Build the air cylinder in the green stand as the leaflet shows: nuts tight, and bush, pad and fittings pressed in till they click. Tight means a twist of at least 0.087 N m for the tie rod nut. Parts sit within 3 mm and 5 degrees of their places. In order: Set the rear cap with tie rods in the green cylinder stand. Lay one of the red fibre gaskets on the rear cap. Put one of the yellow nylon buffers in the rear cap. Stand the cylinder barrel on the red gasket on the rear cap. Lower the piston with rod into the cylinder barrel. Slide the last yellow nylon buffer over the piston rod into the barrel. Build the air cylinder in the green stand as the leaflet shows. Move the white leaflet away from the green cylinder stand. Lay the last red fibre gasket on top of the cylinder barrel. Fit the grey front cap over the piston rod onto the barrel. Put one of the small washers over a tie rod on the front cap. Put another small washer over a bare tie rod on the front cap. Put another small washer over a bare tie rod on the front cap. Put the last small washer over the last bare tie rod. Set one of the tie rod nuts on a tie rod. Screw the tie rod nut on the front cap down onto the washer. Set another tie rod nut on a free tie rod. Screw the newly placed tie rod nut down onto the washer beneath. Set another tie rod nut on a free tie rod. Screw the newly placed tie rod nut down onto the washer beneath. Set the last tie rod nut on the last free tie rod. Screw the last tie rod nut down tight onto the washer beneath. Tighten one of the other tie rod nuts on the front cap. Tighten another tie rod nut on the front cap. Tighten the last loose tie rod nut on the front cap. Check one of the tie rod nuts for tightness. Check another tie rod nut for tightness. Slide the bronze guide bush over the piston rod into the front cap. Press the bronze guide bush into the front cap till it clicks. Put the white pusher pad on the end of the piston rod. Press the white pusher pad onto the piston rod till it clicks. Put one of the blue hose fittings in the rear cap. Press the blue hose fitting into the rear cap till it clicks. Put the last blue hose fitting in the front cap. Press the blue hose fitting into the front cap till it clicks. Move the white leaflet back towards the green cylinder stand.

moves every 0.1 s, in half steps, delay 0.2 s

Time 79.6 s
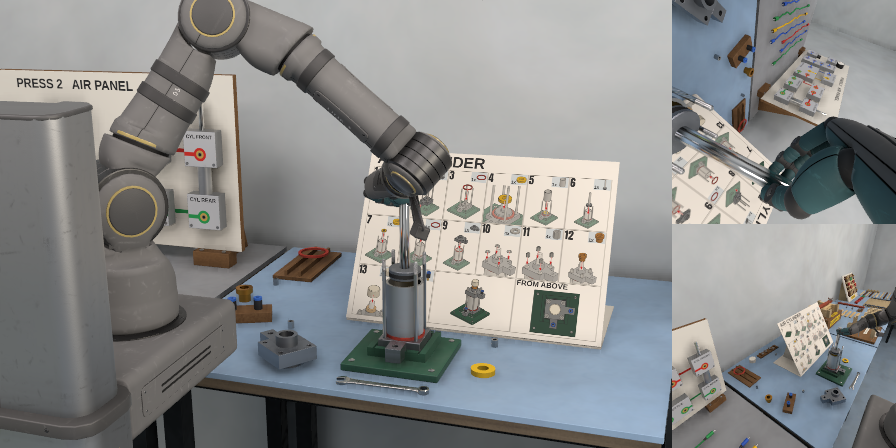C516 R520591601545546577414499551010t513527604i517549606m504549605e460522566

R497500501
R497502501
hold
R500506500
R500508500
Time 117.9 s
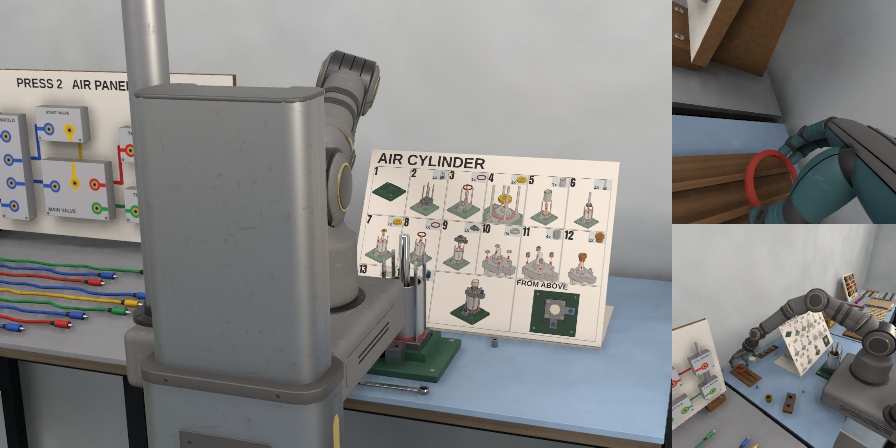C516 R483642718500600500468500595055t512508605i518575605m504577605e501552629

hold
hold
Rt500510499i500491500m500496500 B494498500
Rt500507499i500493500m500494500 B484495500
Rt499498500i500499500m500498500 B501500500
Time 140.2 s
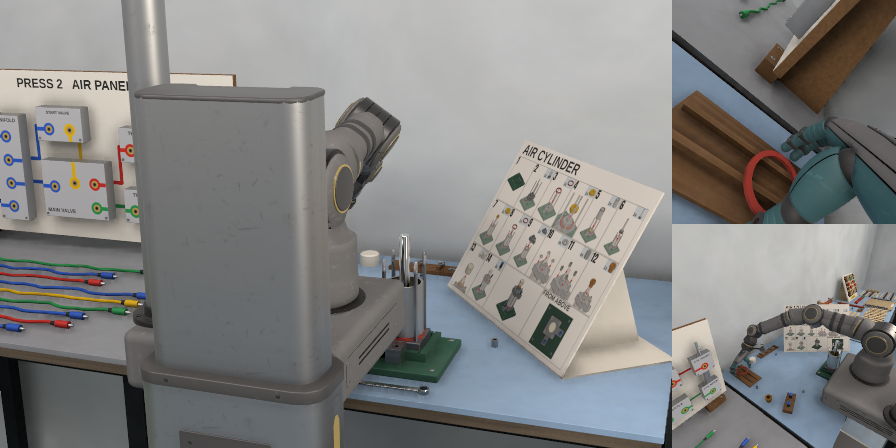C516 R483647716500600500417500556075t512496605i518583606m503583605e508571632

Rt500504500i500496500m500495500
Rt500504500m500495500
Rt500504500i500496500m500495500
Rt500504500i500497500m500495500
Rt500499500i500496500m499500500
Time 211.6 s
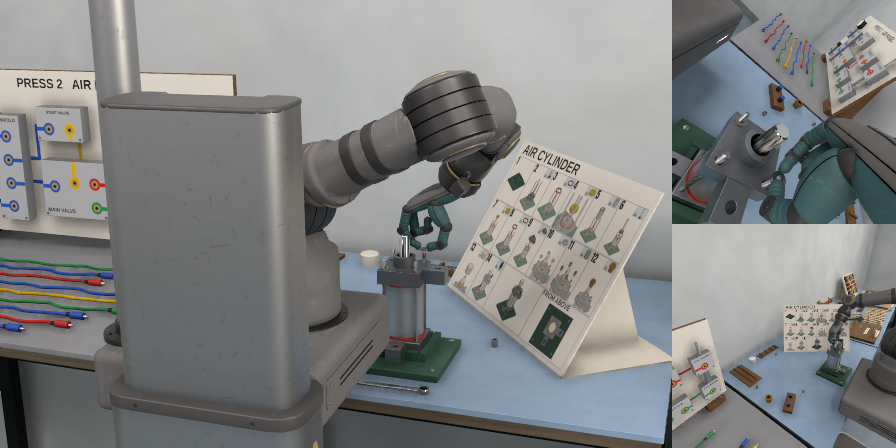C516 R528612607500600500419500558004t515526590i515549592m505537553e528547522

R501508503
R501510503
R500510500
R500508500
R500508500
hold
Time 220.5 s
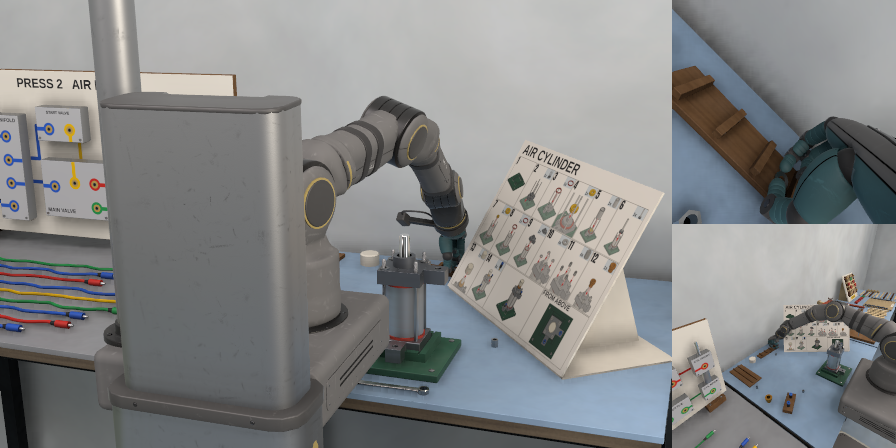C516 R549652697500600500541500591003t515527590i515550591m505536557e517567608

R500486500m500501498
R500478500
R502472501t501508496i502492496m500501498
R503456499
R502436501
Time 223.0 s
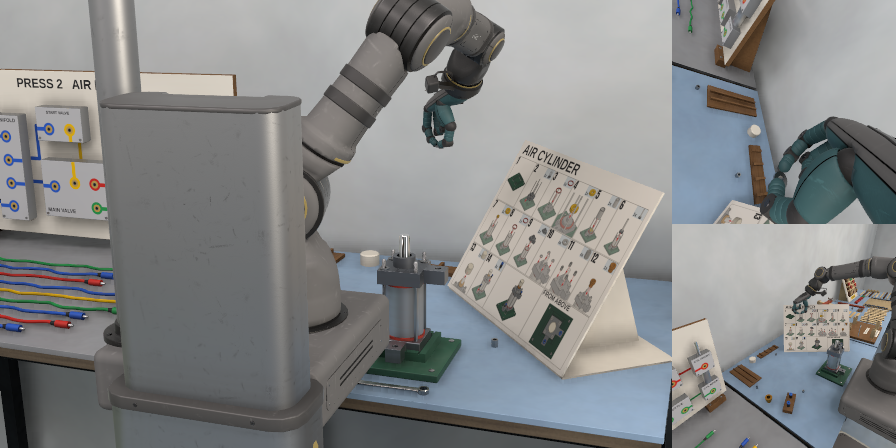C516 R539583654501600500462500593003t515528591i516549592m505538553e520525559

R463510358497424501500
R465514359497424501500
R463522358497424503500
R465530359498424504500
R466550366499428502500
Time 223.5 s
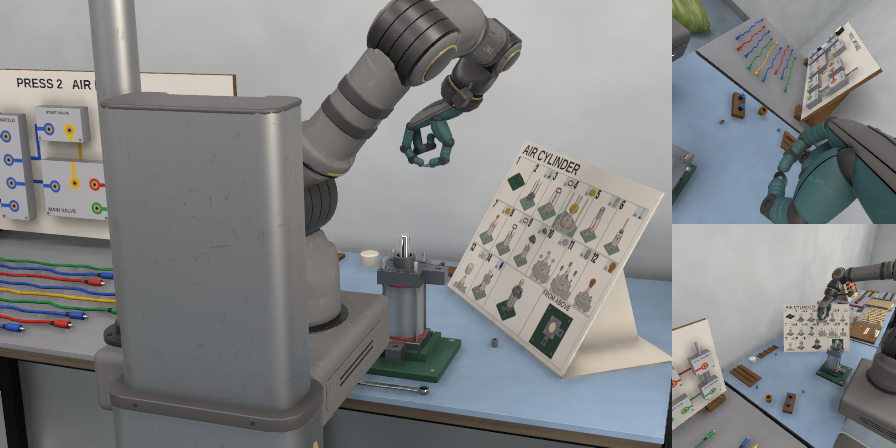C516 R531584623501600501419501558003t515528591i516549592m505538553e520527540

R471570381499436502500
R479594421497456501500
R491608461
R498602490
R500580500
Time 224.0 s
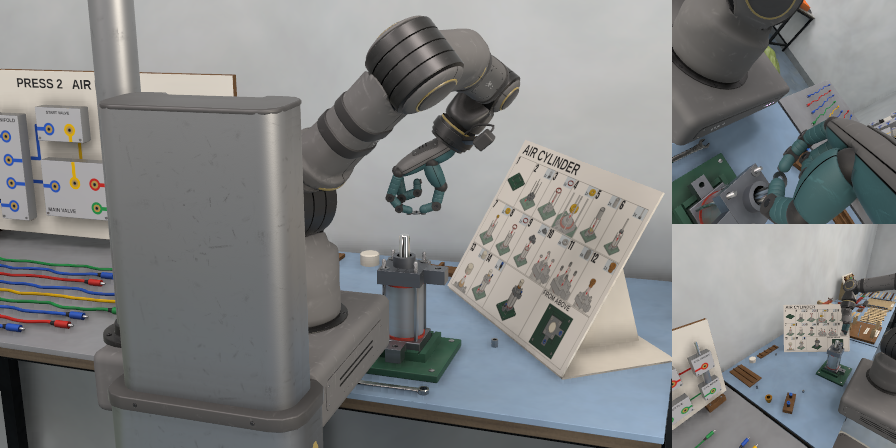C516 R524598595500600500401500511003t515528591i516549592m505538553e519533526

R499546502
R499522502
hold
hold
hold
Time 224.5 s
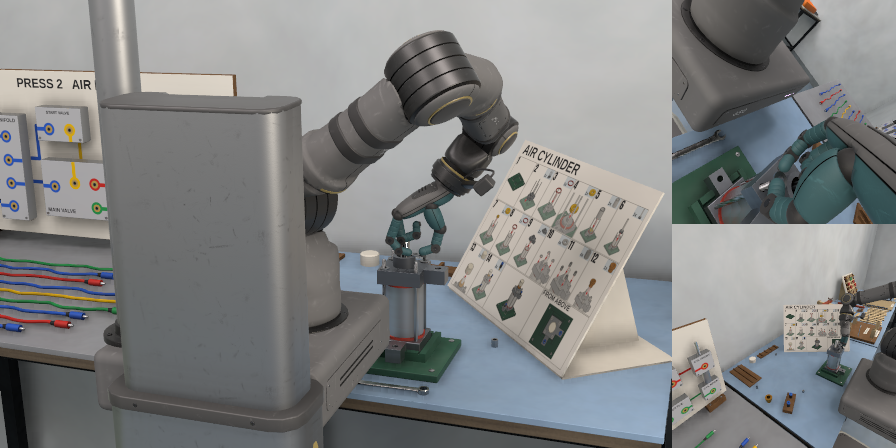C516 R524611594500600500400500510003t515528591i516549592m505538553e524537527

hold
hold
R501498503
R500498504
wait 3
R501506498t502508496
R501510498
R501510498
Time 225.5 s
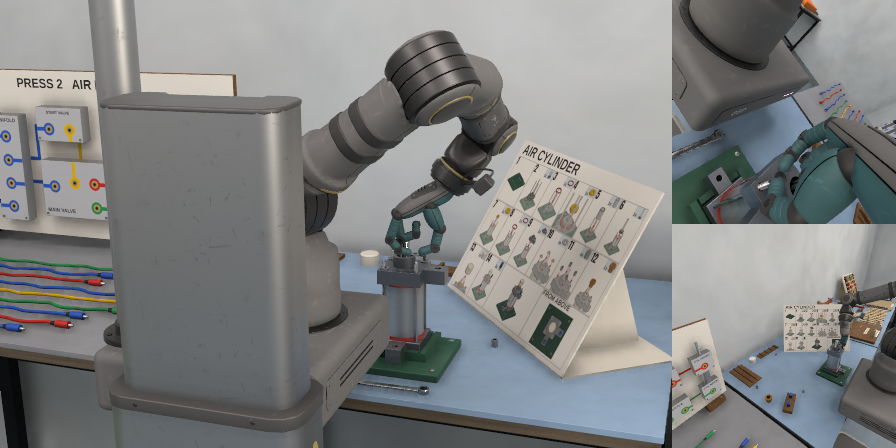C516 R524611595500600500400500510003t515528591i516549592m505538553e524537528

hold
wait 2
R501500503
R501502503
R501504503
R502506501
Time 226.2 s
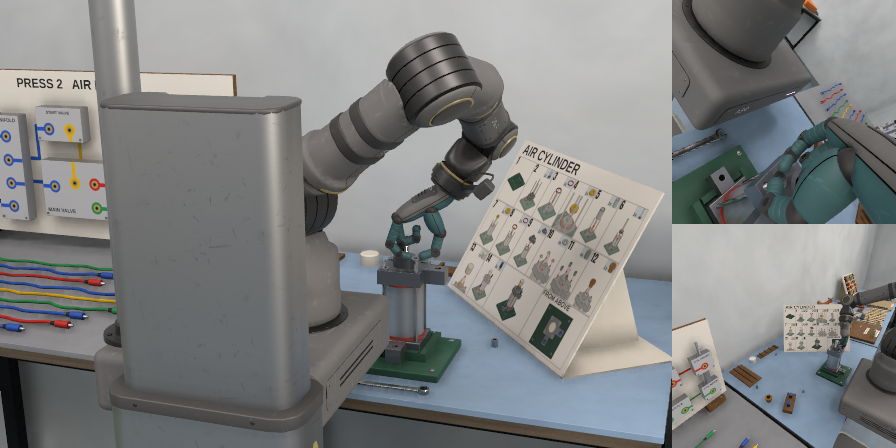C516 R524612594500600500400500510003t516527591i516549592m505538553e525537527

R502506501
R502508501
R499508502
R499508502
hold
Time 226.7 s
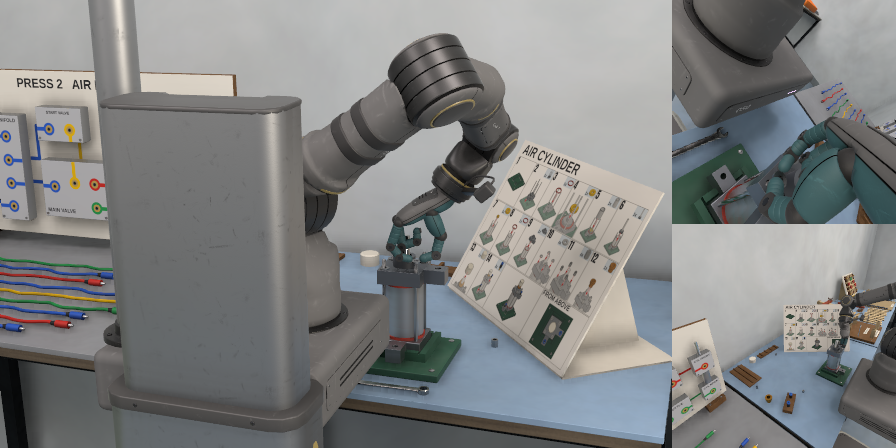C516 R524614595500600500400500510003t516528591i516549592m505538553e525538528

hold
hold
R502508501
R502514501
R500514500
R499508502
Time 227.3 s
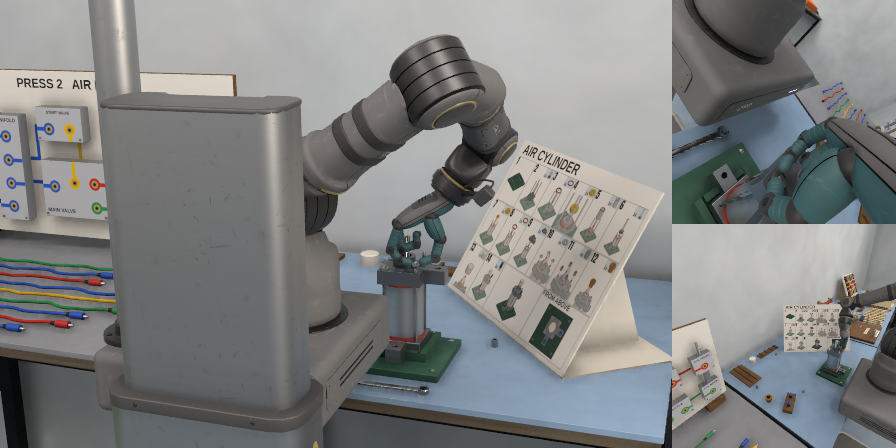C516 R524615595500600500400500510003t516527591i516549592m505538553e526538528

hold
hold
hold
Rt500504498i500496498
Rt499500500i500499500
Rt500499500i500501500
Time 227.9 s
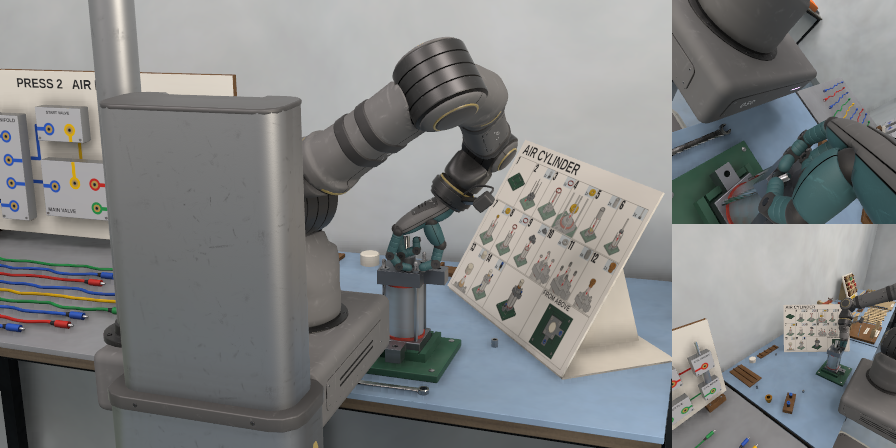C516 R524617595500600500400500510003t516527591i516549592m505538553e526539528

Rt500498500i500502500
Rt500497500i500503500
Rt499495500i499506500m500499503
Rt499496500m500499506
Rt499498500i499504500m500498506
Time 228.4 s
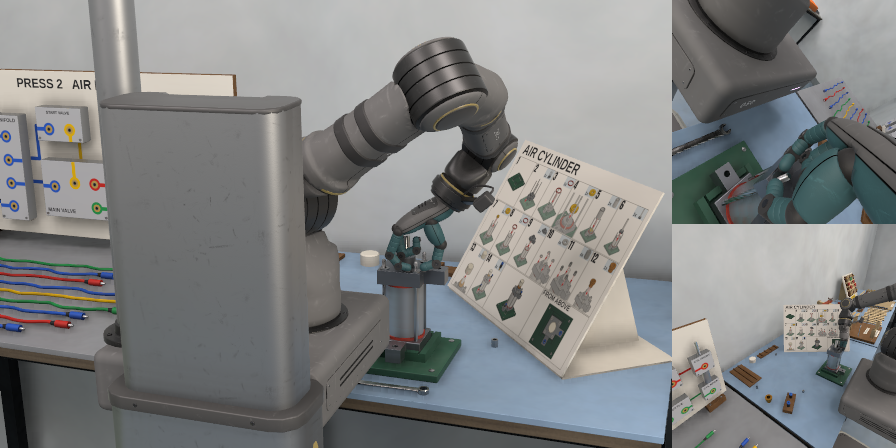C516 R524617595500600500400500510006t516526591i516551592m505538553e526539528

Ri499502500m500500505
Rt499500500m500500504
hold
hold
R502484501
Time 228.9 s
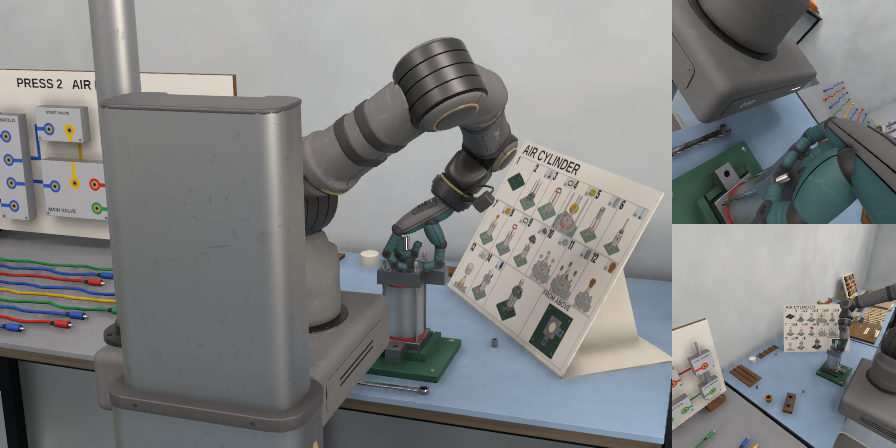C516 R524617595500600500400500510011t515523591i515556592m505536560e526539528

R502464501
R502432501t500499500m500500501
R499408502
R501386509500504500500
R503378523500510500500
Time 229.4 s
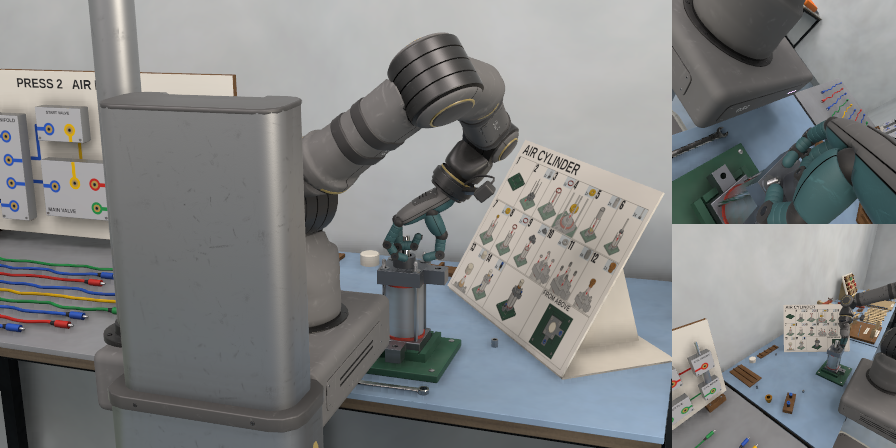C516 R524612595500600500400500510011t514522591i515556592m505536562e524537527

R509390565497528501500
R514414610495546502500
R517442647492562503500
R519462663491568505500
R520476665493572506500
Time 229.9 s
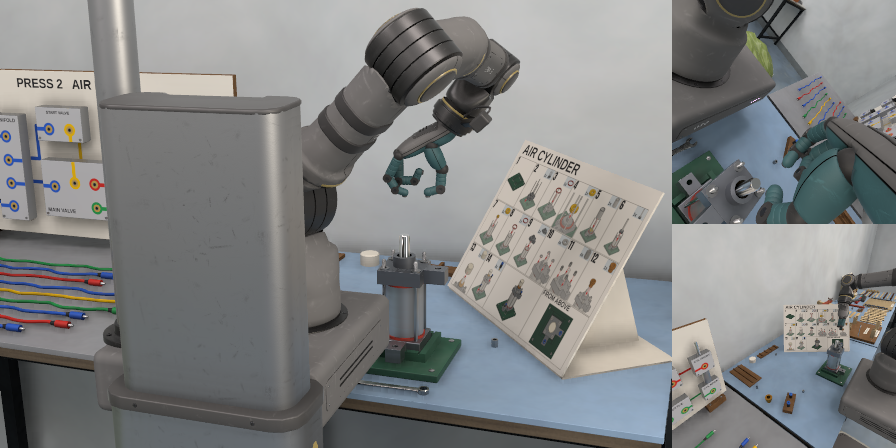C516 R525588603500600499403500523012t514522591i515557592m505536563e520530531

R520484667493572506500
R521494668496574505500
R521500668496572505500
R521508668498574506500
R522514666498572506500
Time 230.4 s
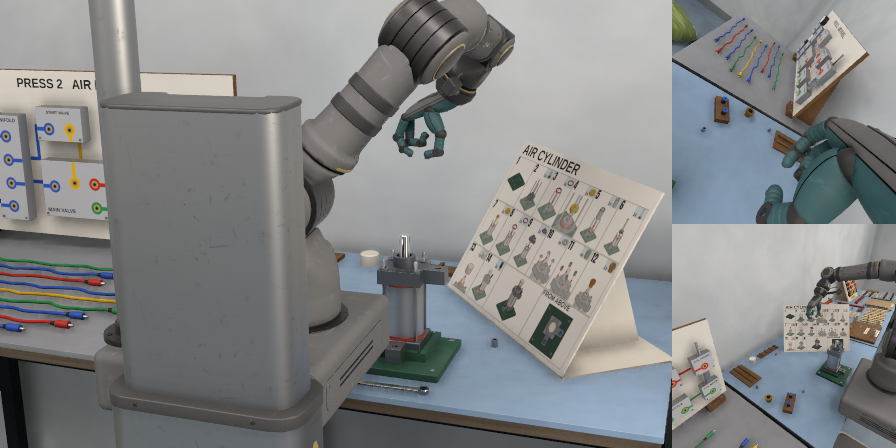C516 R529583634494600493423500564012t514522591i515557592m505536563e524528554

R520524665498574506500
R521536659499570506500
R517560638499562506500
R515584611502548505500
R510606567501530503500
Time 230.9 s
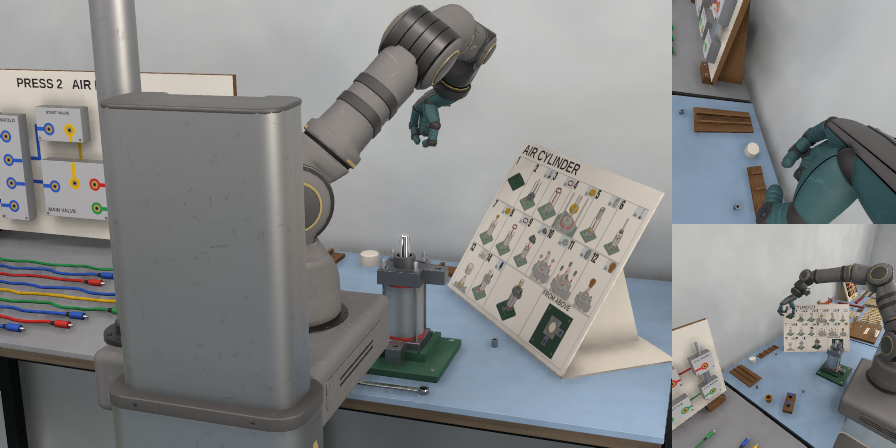C516 R533585670486599494466501594012t514522591i515557592m505536563e524534577

R505616533
R502622510501506498500
R500622500
R500624500
R500622500
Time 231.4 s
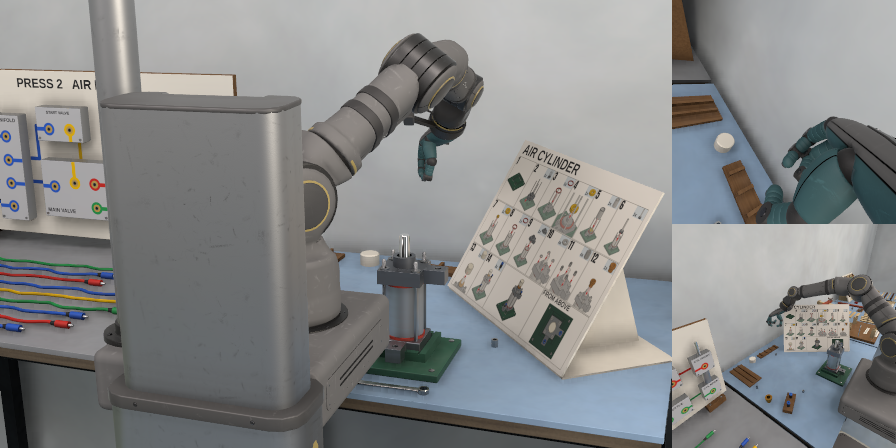C516 R535607688482598499493500600012t514522591i515557592m505536563e525544590

R500622500
R500616500
R500598500
R501574498
R500544500
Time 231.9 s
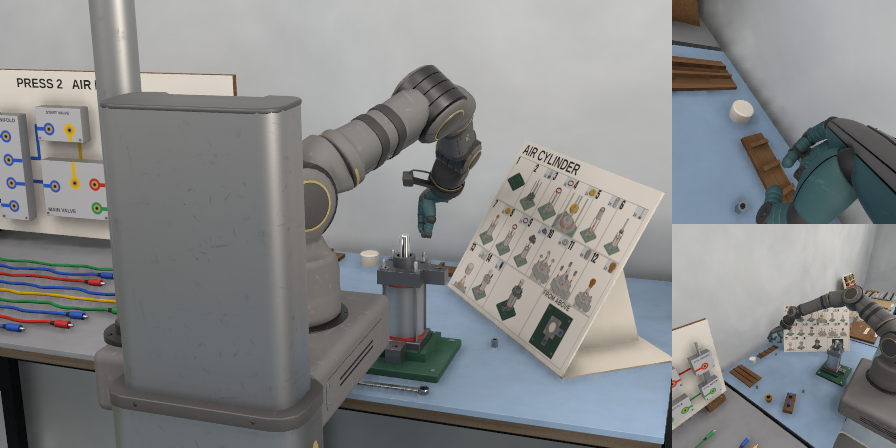C516 R534634688482598499493500600012t514522591i515557592m505536563e529556593

hold
hold
hold
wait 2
R501498498
hold
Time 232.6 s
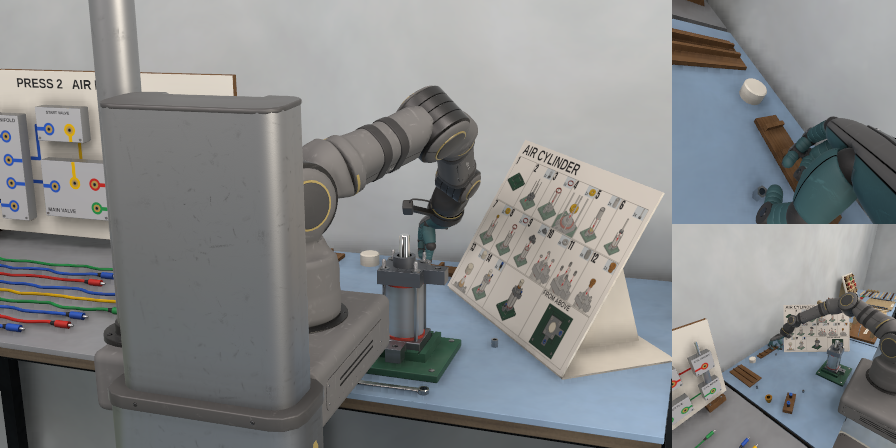C516 R535644688483598499494500600012t514522591i515557592m505536563e530562595

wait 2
R500524500500502500500
R500546500
R499558497
R501546498500502500500
R501526498
R500512500
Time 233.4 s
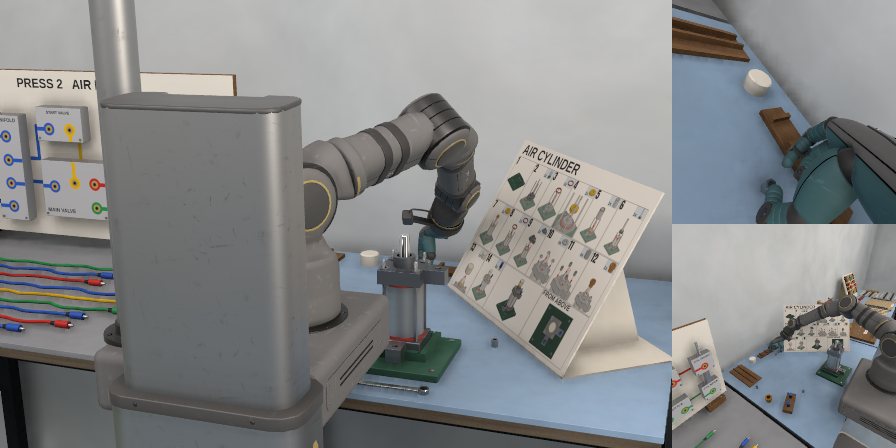C516 R534650688482598499494500600012t514522591i515557592m505536563e530566596

R500502500
hold
hold
Rt500505500i500495500
hold
Ri500495500
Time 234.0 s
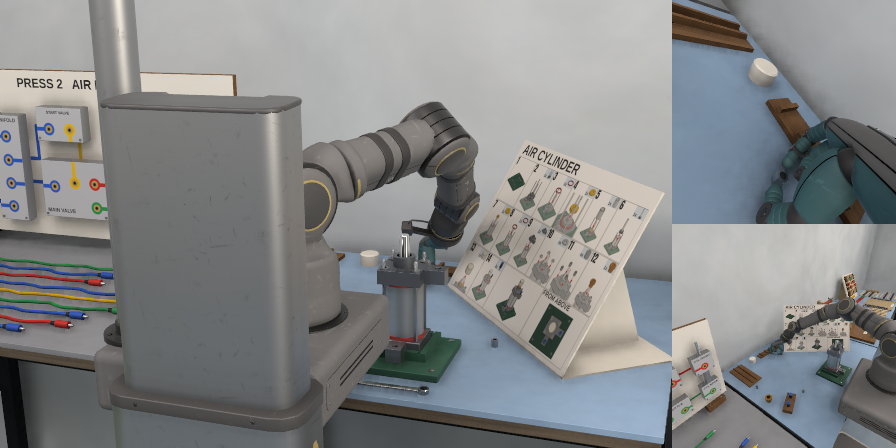C516 R534653688483598499495500600012t514522591i515556592m505536563e530568596

Ri501495500
Rt500502500i501495500
Ri501495500
Rt500502500i500495500
Rt500499499i500499499
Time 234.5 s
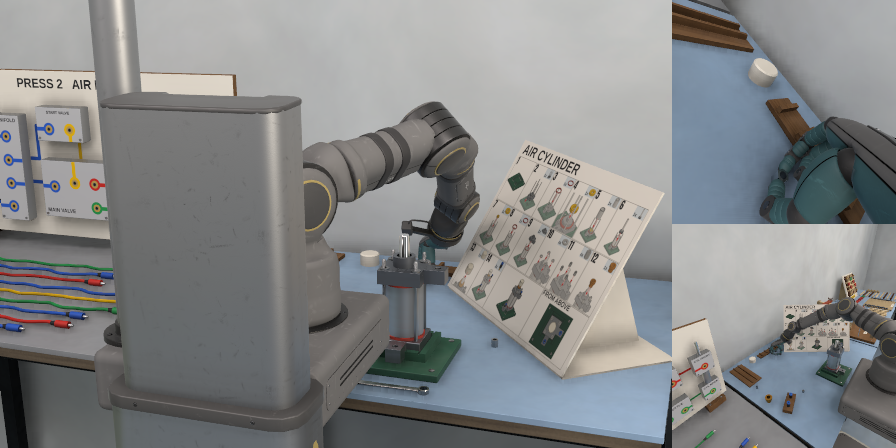C516 R534653688483598499495500600003t515527591i516549592m505536563e530568596

Rt500502498i500497498m500500498
Rt501505497i501494496m500500497
Rt501507496i501494496
Rt501508497i501492496m500500497
Rm500500497
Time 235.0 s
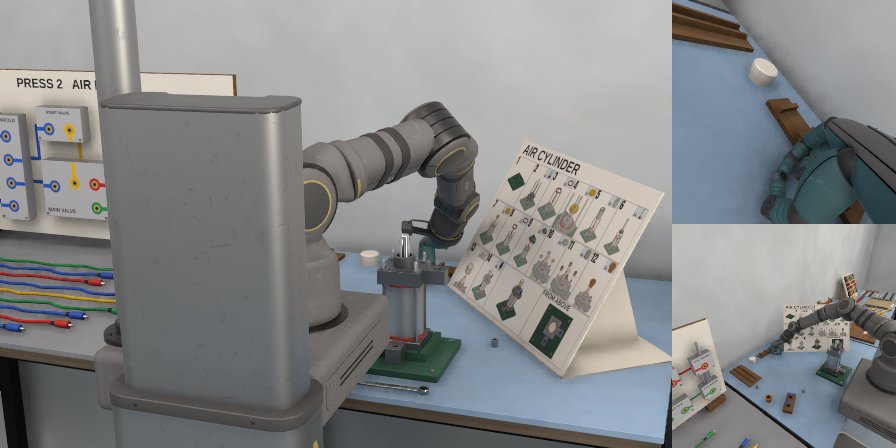C516 R534653688483598499495500600001t515527590i516546591m505536560e530568596

hold
Rm500500497
hold
R500492500
R500480500m500500498
R500466500
R500460500
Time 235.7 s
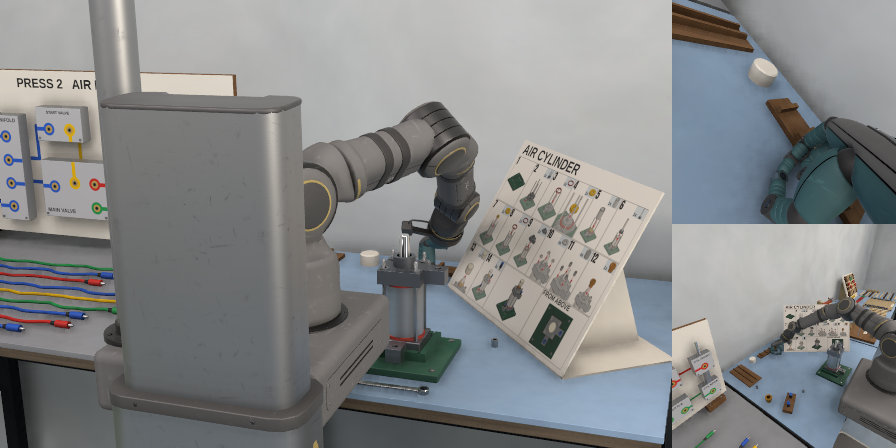C516 R534653688483598499495500600001t515528590i515546592m506536556e530568596

R501466498m500501498
R501478498
hold
hold
hold
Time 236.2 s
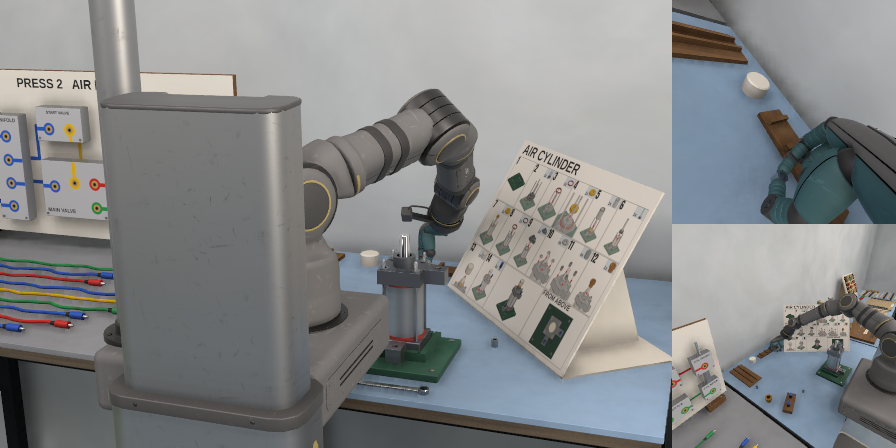C516 R534646688483598499495500600002t515528590i515546592m506537553e530563595

B499500500
B490500499
R500500500 B475500499
B459500498
B453500498
B457500498
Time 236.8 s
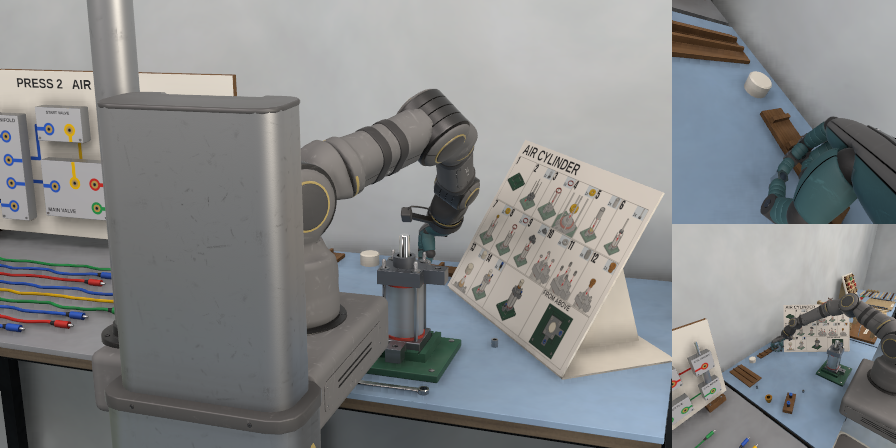C516 R534647686482598499495500600002t515528590i515546592m506537553e529563592

B472500498
B489504499
B500515500
B502531501
B501545500
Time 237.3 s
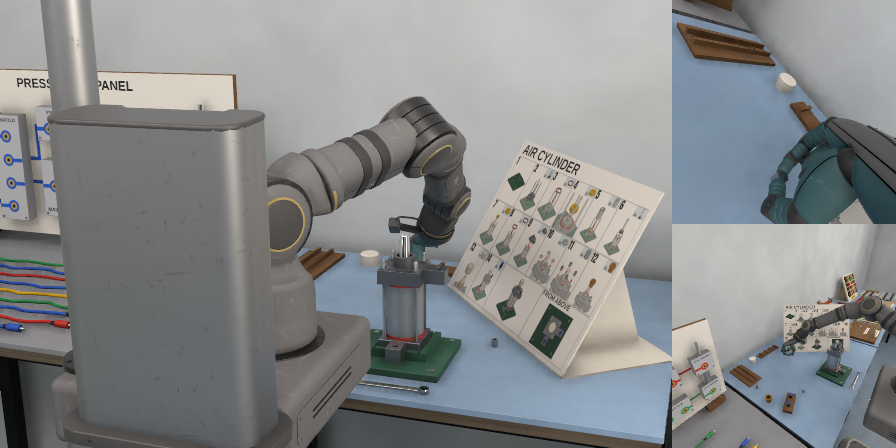C516 R528645667483598500496499600002t515528590i515546592m506537553e523563575

B500554500
B500555500
B499549500
B500536500
B500519500
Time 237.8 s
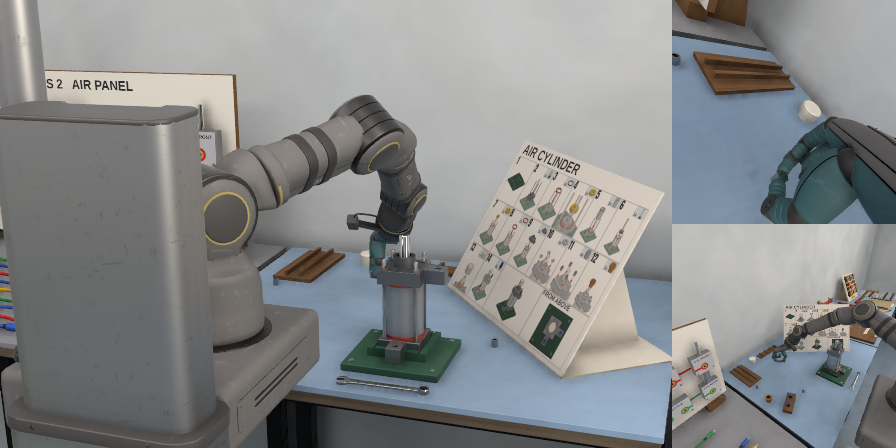C516 R508646676483598499496500600002t515528590i516546592m506537553e503563583

hold
hold
hold
hold
hold
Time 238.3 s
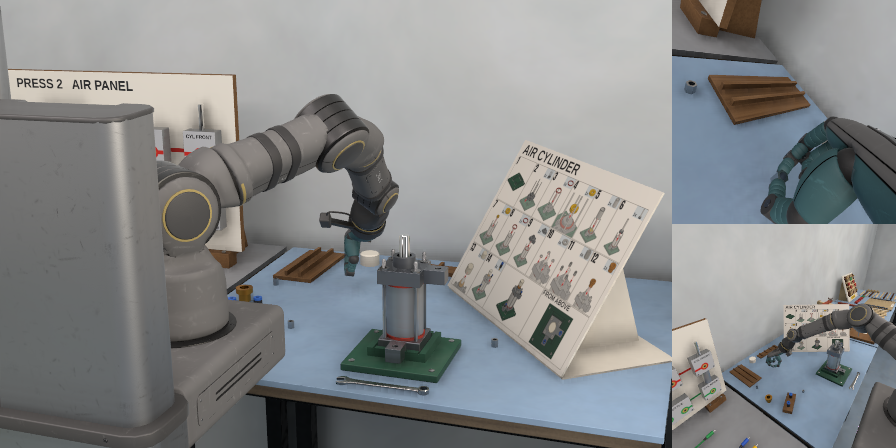C516 R500646679482598499496500600002t515528590i516546592m506537553e494563587

hold
R502478494500498500500
R507456483500492500500
R516428459500480500500
R527414431500466500500
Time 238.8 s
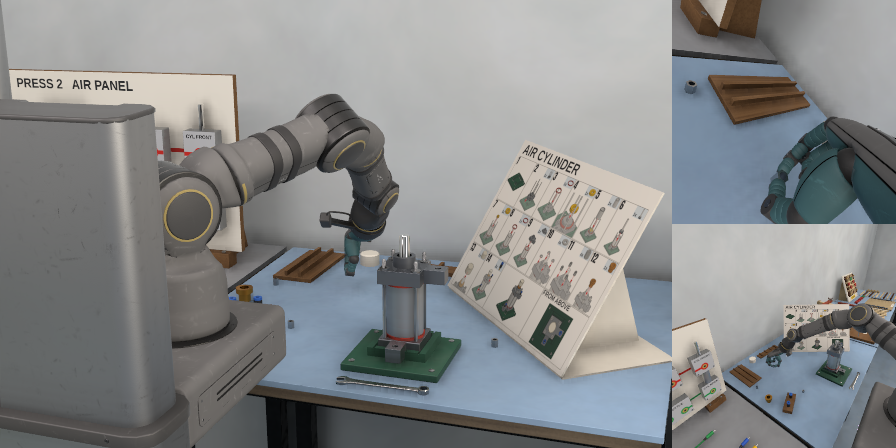C516 R499646679483598499496500600002t515528590i516546592m506537553e494562587

R537408403500452500500
R545412384499442502500
R550420373499436502500
R553428366499434502500
R555436362499432502500
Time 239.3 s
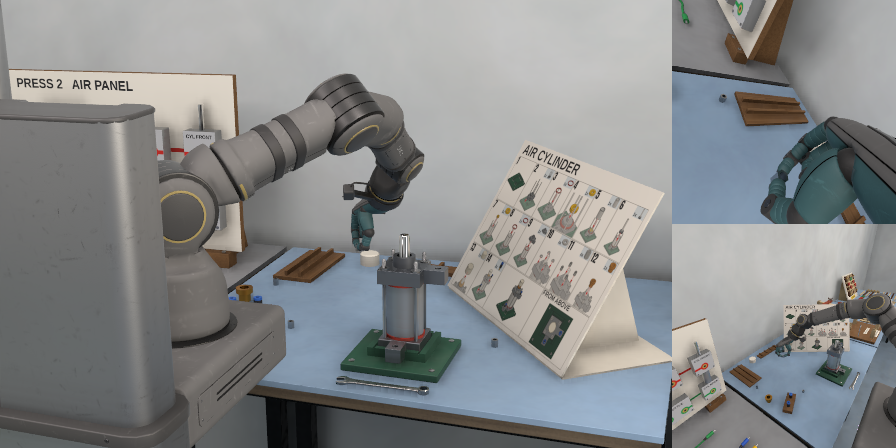C516 R504630667484599496475500597002t515528590i516546592m506537553e500554573

R554442360499430502500
R554450360497428501500
R554456358498428499500
R554464360497430501500
R551474367499434502500
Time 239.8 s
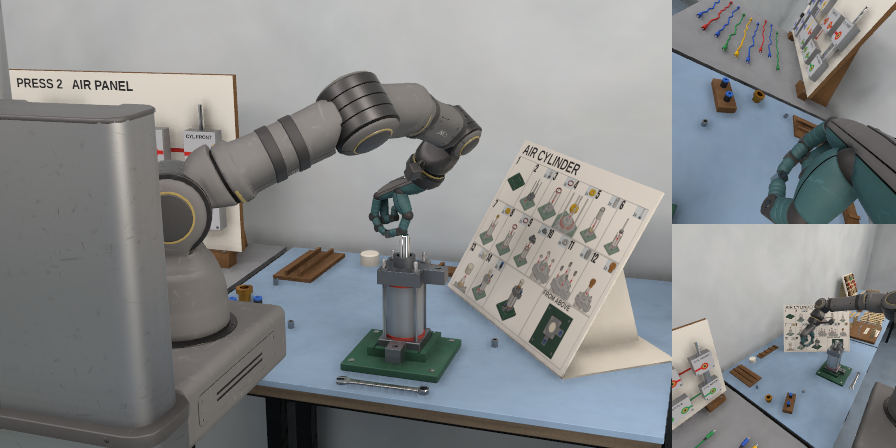C516 R517615635488599488428500570002t515528590i516546592m506537553e504551559

R541492394499446502500
R529508421497460501500
R516512457497476501500
hold
R502502496
